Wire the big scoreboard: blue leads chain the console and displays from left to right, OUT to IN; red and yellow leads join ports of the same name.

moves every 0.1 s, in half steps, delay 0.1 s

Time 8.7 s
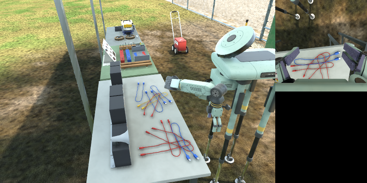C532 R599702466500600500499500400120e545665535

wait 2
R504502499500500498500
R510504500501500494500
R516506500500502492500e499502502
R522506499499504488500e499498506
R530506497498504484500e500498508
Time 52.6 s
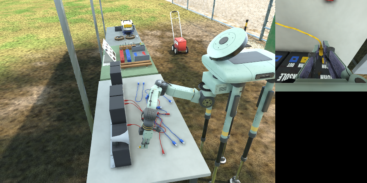C532 R489724447480598498516501401011e525674538

R466530479499504502500
R478518495
hold
hold
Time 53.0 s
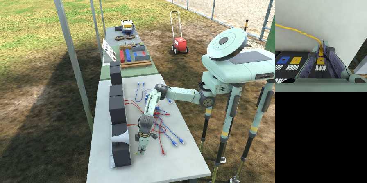C532 R484729442479598498514500401011e524677529

hold
R498500500
hold
R496500499
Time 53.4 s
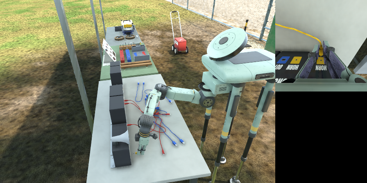C532 R484729442479598497514500401011e524677530

R489500498
R483500498
R483500498
R483500498
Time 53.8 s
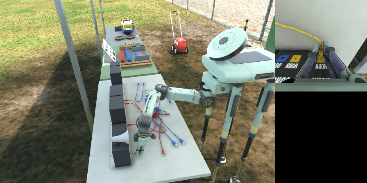C532 R482729442479598498514500401011e524678529

R485500496
R485500497499500502500
R485500497
R483498498499500502500
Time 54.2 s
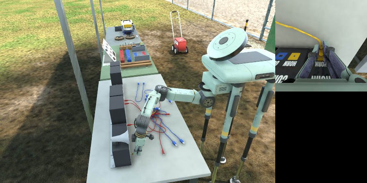C532 R478729442479598497514500401011e524678527

R481498498499500504500
R479498497499500506500
R475498498498500507500
R475498498498500507500
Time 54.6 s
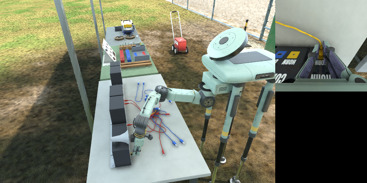C532 R476729441479598498514501401011e524679526

R481500498
hold
hold
R492500500499500504500
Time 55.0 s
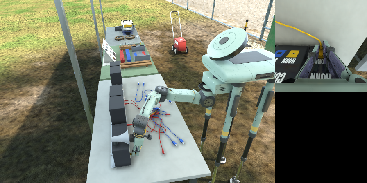C532 R476729441478598497514500401011e524679525

R498500500500500500511
R500500500
hold
hold
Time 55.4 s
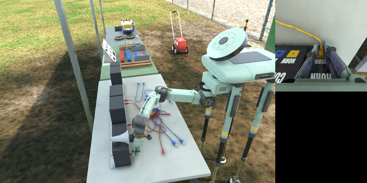C532 R475729441479598497514500401020e524679525

R502496501
R510484506500496500500e502484510
R518470514500492498500e505474521
R531466542500488498500e503476553
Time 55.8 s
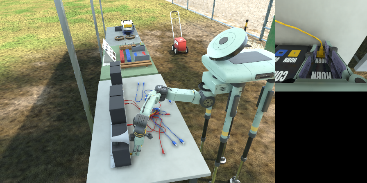C532 R477727442479598497516500401023e524678526

R539470575501482496497e503482588
R542482599501476494500e504492610
R543494611502474493500e510500619
R542504615502474493500e519506619
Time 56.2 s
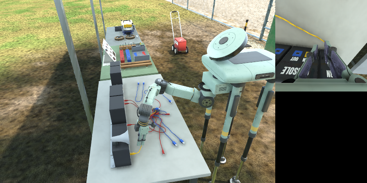C532 R485721458481598494530500405020e525674543

R540506616504474493500e526508615
R541504618504474493500e534512613
R543502617504476493500e541514609
R544506621504476493497e549518609
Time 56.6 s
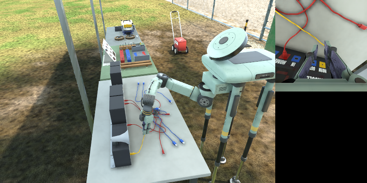C532 R494722483486599493547501412020e530675568

R540504616502476493500e553522600
R541504618504474493500e558524595
R541504618504476493500e565522589
R543504619505476495500
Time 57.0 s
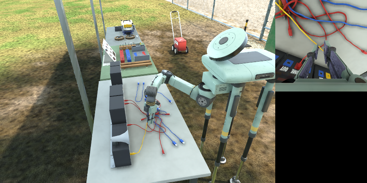C532 R503723507491599493562500422017e542680590

R541504620505478495500
R541504620505478495500e586520576
R541506618505478495500e601494570
R543504619505478495500e606496563
